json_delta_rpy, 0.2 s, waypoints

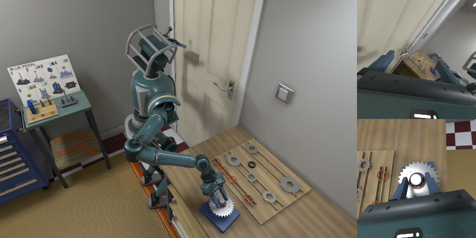R 191 -695 104, 30 -55 -78, -88 -48 0, 44. L 286 310 409, 60 -80 -7, -71 -57 42, 110. Base. Camera -132 -1156 1063, 20 73 -66, 96 -27 -1

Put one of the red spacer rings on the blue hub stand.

{"right": {"position": {"x": 0.8, "y": 0.5, "z": -6.0}, "rotation": {"roll": -0.3, "pitch": -0.2, "yaw": 0.5}, "grip": 0.38}, "left": {"position": {"x": 0.4, "y": 0.1, "z": -0.9}}, "base": {"forward": 0.3, "left": -0.6, "turn_left": 0.0}}
